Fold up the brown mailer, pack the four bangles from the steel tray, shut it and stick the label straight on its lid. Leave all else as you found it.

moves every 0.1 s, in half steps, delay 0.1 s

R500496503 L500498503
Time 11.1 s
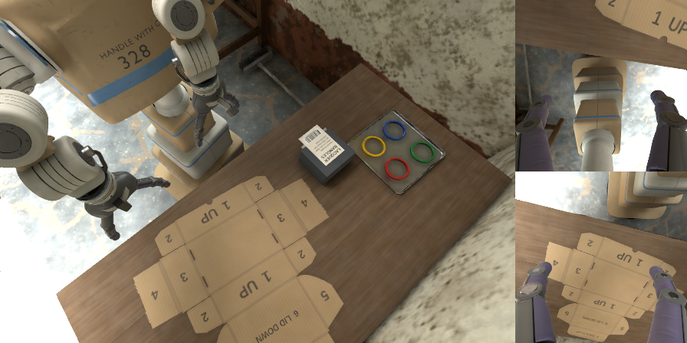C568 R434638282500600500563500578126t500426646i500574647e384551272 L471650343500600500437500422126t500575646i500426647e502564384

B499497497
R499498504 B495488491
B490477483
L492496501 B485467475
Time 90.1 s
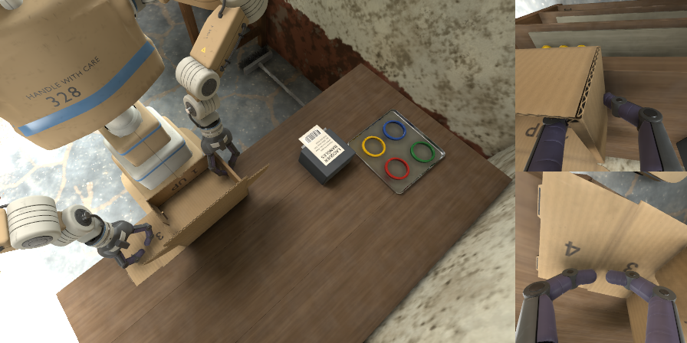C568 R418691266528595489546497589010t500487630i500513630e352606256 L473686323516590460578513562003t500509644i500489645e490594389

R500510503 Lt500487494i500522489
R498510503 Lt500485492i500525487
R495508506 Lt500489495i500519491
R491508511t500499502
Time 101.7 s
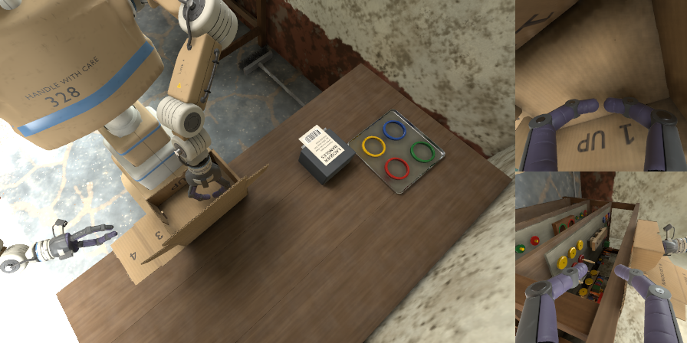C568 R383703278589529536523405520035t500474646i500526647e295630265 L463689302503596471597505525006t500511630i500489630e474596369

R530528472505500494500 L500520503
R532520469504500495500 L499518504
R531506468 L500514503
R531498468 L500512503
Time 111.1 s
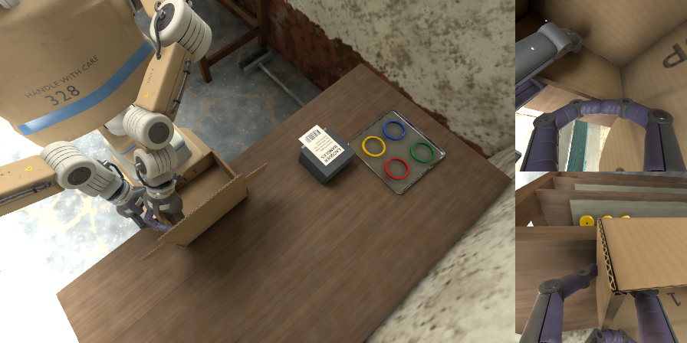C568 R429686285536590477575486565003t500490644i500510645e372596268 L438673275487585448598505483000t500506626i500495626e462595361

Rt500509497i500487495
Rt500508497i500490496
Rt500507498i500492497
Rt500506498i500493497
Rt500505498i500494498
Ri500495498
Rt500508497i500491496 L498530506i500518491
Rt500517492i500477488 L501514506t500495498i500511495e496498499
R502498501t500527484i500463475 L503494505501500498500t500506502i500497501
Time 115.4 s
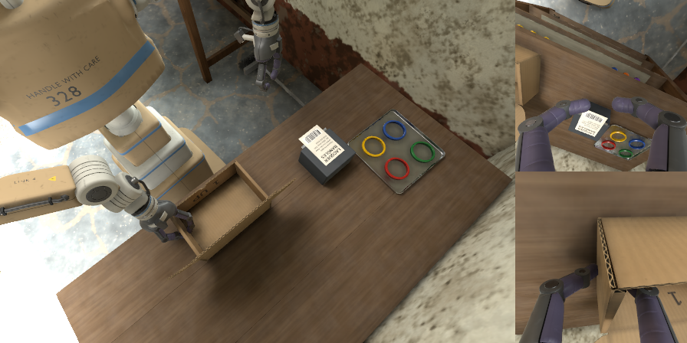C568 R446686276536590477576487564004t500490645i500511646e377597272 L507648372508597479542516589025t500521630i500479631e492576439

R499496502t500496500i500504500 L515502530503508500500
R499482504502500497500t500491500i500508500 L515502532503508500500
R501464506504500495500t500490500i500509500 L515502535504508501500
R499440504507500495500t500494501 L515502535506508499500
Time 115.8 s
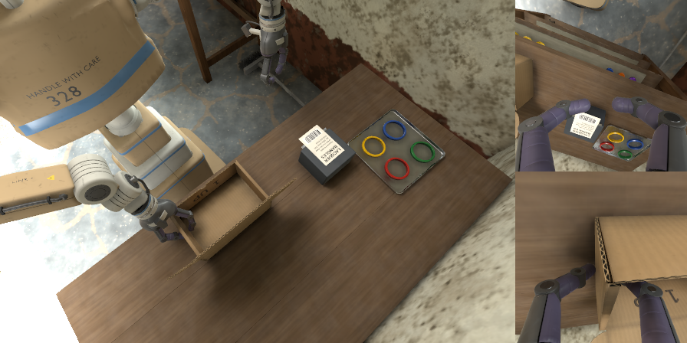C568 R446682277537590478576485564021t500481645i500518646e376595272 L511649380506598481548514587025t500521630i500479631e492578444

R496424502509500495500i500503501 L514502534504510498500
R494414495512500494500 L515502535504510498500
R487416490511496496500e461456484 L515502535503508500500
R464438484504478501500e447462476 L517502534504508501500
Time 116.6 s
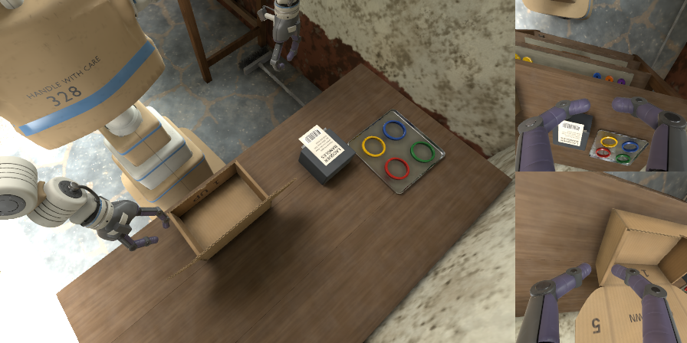C568 R432661272541591493552483584026t500479646i500521647e354582262 L519651393504599486559509580025t500521630i500479631e491582450

R424478473491450511500 L517502537504508498500
R424478473493450509500 L518502535504508498500
R426480474491450508500 L515502532504508498500
R441484478492460507500 L512500527503506500500
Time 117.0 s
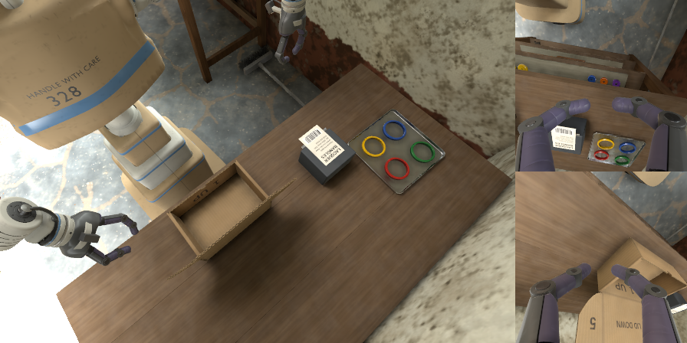C568 R417656266536593501520491598026t500479646i500521647e339580259 L523652401504599487564507577025t500521630i500479631e490582453

R457486483495470506500e473486502 L507500521503506500500
R473492492 L504500511
R490496497499494502500
R497498500
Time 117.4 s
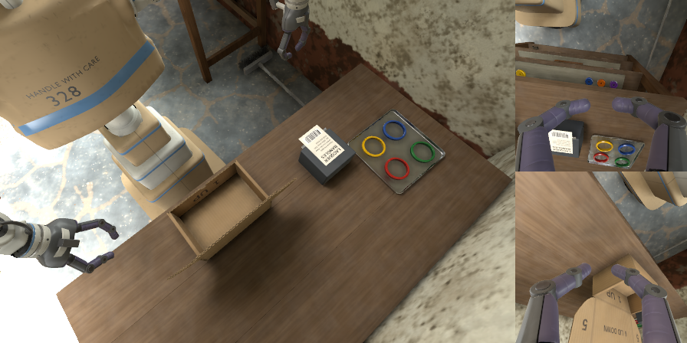C568 R411655264533594504506494600026t500479646i500521647e335578259 L524653403503599488566507575025t500521630i500479631e490582453

L497496500
hold
B499503495
B498508486
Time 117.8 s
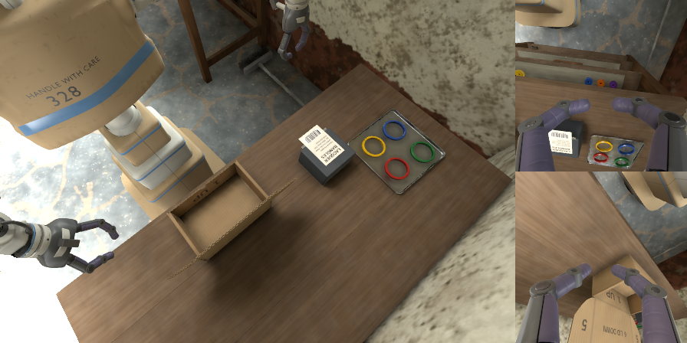C568 R411655264533594504506494600026t500479646i500521647e334578259 L524653403503599489566506575025t500521630i500479631e490582453

B497515475
B497521465
B496527454
B495533445
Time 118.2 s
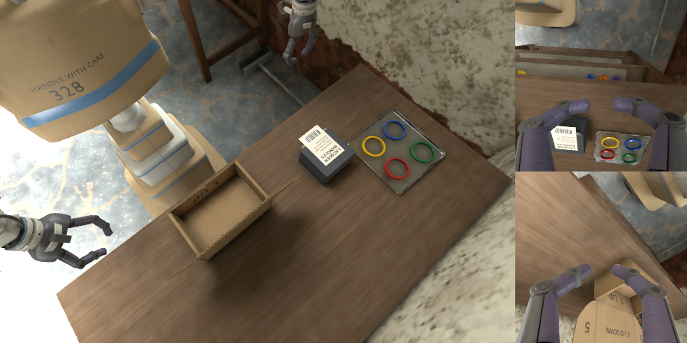C568 R405655268533594500516494599026t500479646i500521647e328578270 L531653395502599488573506569025t500521630i500479631e501582448

B494538438
B494541432
B493545424
R499498502 B493548420
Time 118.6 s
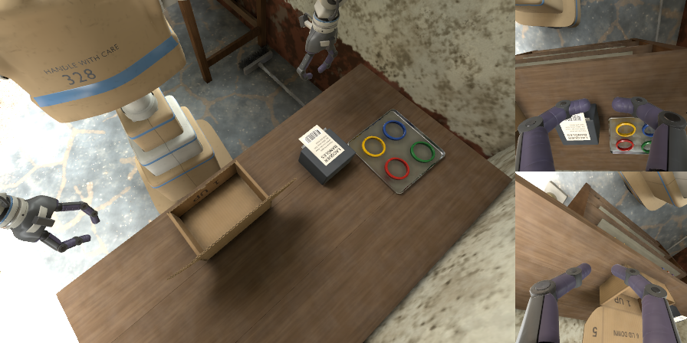C568 R394655277533594494534494594026t500479646i500521647e318578294 L541653378500599488584506553025t500521630i500479631e523582435

B493550417
B494551415
B494551415
B493550416
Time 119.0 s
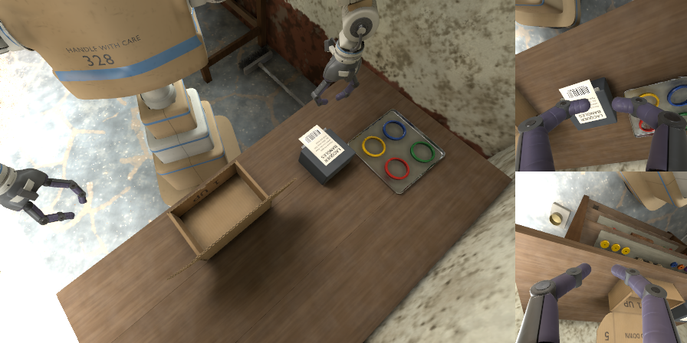C568 R382655291530594486556494583026t500479646i500521647e313578325 L550653354497599489595506532025t500521630i500479631e545582414

B493549417
B494547422
B494543428
B494539434
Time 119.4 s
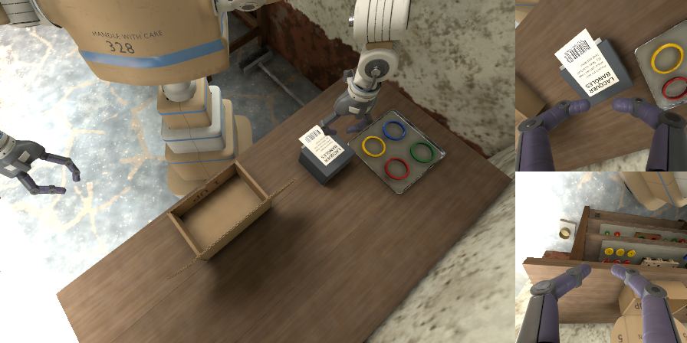C568 R375655306526594480573494568026t500479646i500521647e315578354 L552653330495599489599507510025t500521630i500479631e561582389

B494536439
B495531449
B496525458
B497519468
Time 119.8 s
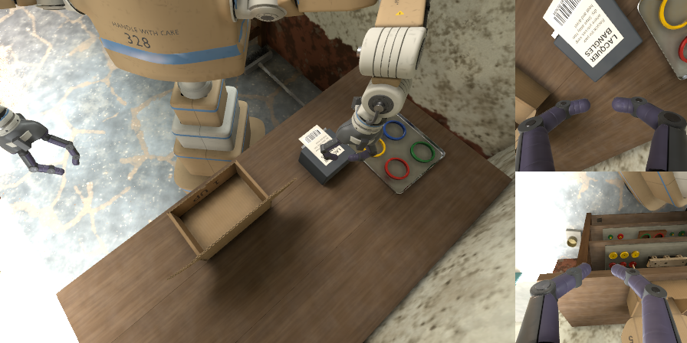C568 R371655317523594476582494556026t500479646i500521647e319578374 L550653313493599490600506495025t500521630i500479631e568582371

B498513478
B499507489
hold
hold
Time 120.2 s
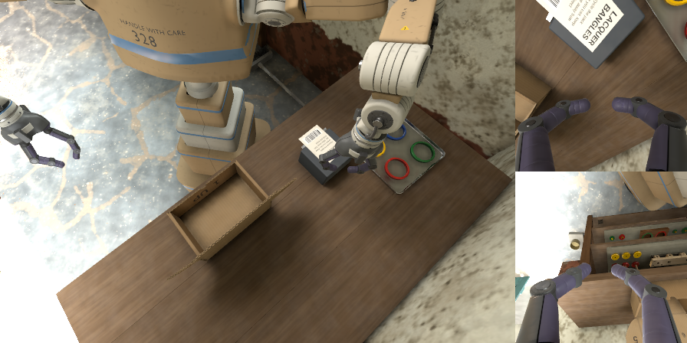C568 R371655320522594475585494553026t500479646i500521647e321578380 L549653309493599491599506490025t500521630i500479631e570582366

hold
B503497506
B510491521
B519484540
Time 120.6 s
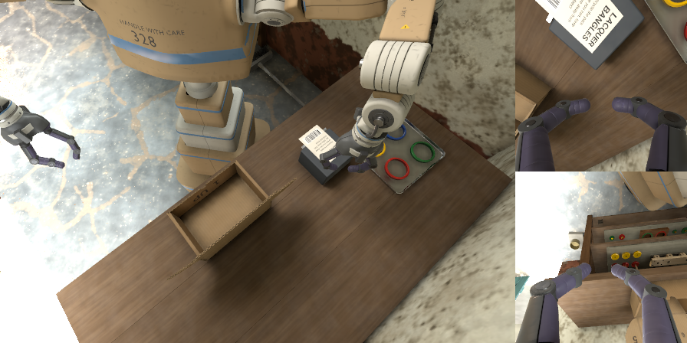C568 R372655318522594476583494555026t500479646i500521647e321578375 L550653311493599490600507493025t500521630i500479631e569582368

B526478555
B530474562
B530474562
B527477555
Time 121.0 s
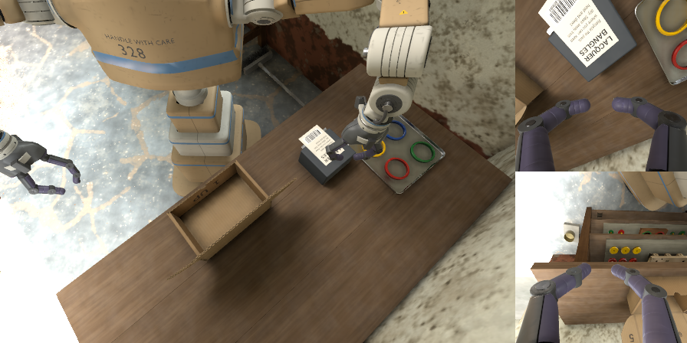C568 R377655297526594480573494568026t500479646i500521647e318578346 L555653319495599489599506509025t500521630i500479631e565582379

B520483541
B511491523
hold
hold
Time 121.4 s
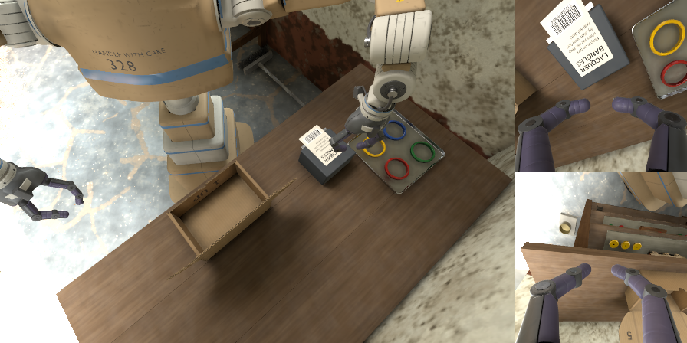C568 R382655287528594482568494573026t500479646i500521647e319578332 L557653324496599489598506517025t500521630i500479631e562582385

hold
hold
hold
hold
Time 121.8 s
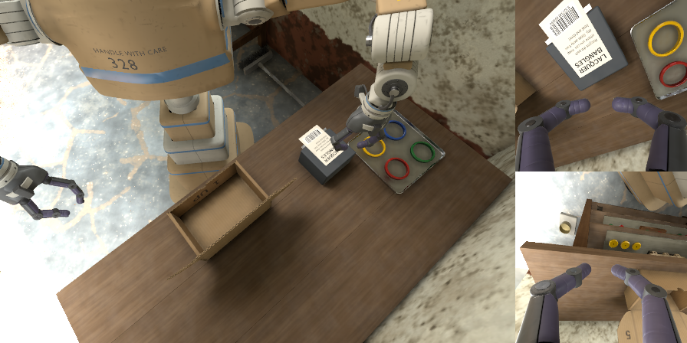C568 R382655288528594482568494573026t500479646i500521647e319578332 L557653324495599489598506517025t500521630i500479631e562582384

hold
L470502502500502500500
L434508499501504498500
L396514496501508498500
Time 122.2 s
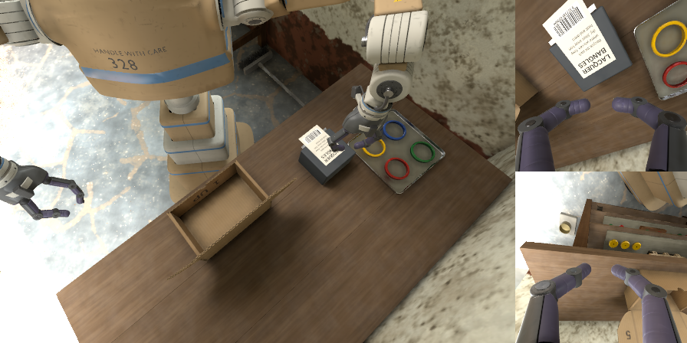C568 R382655288528594482568494573026t500479646i500521647e319578332 L554653324495599489599506516025t500521630i500479631e562582384

L371520495501510498500e478478457
L360528499503514500500e468472444
L384532505503518500500
L475532518503522500500
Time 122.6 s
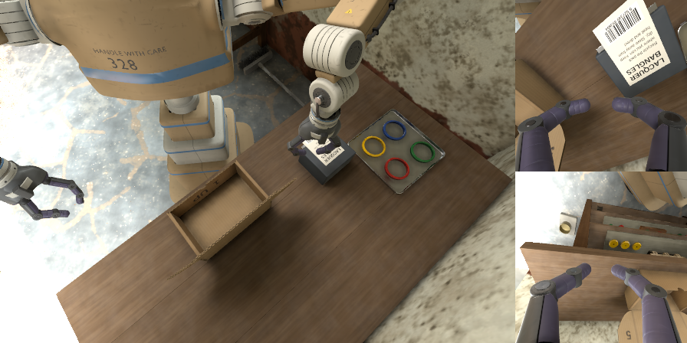C568 R382655288528594482568494573026t500479646i500521647e319578332 L529659323497600491600504508025t500521630i500479631e558578376

L574526529503522500500
L633524535503522500500
L645524536504522498500e532540553
L643522535505522497500e522532540
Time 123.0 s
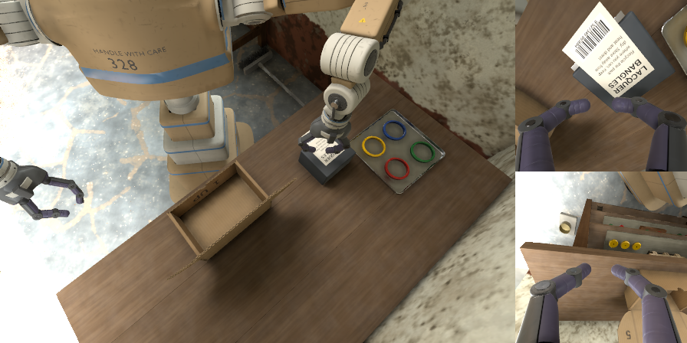C568 R382655288528594482568494573026t500479646i500521647e319578332 L547665329496600494600503491025t500521630i500479631e563586383

L640520533504522495500e513524526
L641522535504520495500
L641522535503520492500
L641524535503520492500
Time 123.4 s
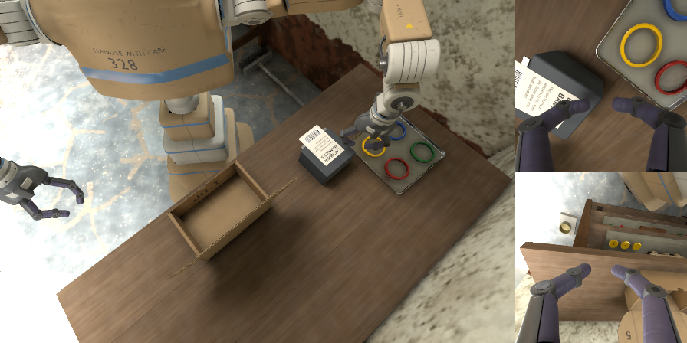C568 R382655288528594482568494573026t500479646i500521647e319578332 L572670335496600497598503478025t500521630i500479631e565590388

L629526531503520492500
L595544525502516494500
L559560516502510494500e499542469
L527558508
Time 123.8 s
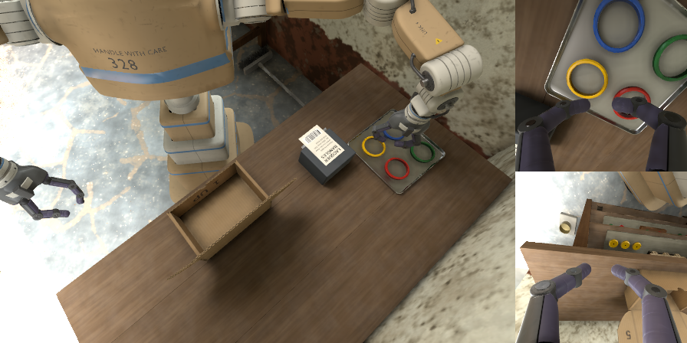C568 R382655288528594482568494573026t500479646i500521647e319578332 L596680340499600500594501466025t500521630i500479631e565596381

L509544505
L500522500
hold
hold
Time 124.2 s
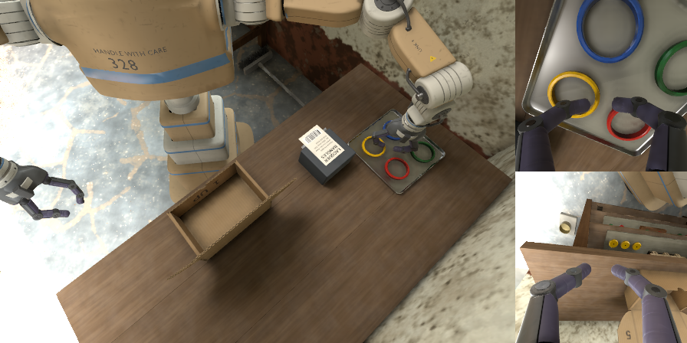C568 R382655288528594482568494573026t500479646i500521647e319578332 L598687340500600500594500465025t500521630i500479631e565599380

hold
hold
L492514504t500495500i500505500
L488528506e503524502
L489528507t500496500i500505500e503526502
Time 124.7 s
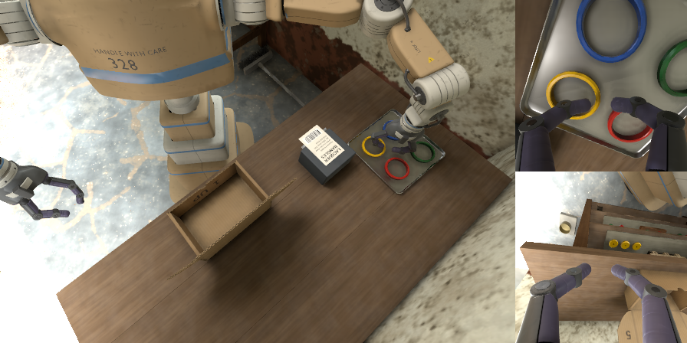C568 R382655288528594482568494573026t500479646i500521647e319578332 L597689340500600500594500465020t500518630i500482631e565600380

L495518506t500497500i500505500
Li500505500
Lt500497500i500505500
Lt500497500i500505500
